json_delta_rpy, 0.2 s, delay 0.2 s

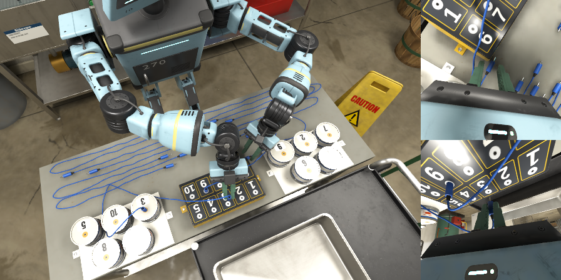R 678 20 115, 55 -17 -82, 29 96 0, 12. L 554 162 50, 18 -46 -87, -93 -37 1, 30. Base. Camera 825 -92 876, -41 15 -90, 37 93 -1

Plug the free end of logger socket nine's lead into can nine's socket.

{"right": {"position": {"x": 1.8, "y": -0.6, "z": -2.5}, "grip": 0.00}, "left": {"position": {"x": 0.4, "y": -0.4, "z": -4.0}, "rotation": {"roll": 0.0, "pitch": 0.0, "yaw": -0.5}}}
